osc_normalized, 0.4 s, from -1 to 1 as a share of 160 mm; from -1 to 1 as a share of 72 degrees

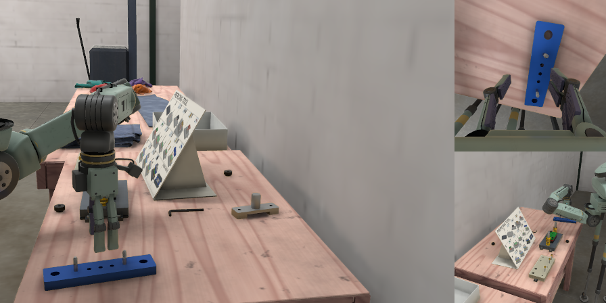R 387 -253 76, 0 1 -100, -10 -100 -1, 72. Base. Camera 48 -1152 497, 56 79 -25, 82 -57 4

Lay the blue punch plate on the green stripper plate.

[-0.053, -0.117, -0.145, 0.000, -0.001, -0.087, -0.21, 0.000, 0.000, 0.000]
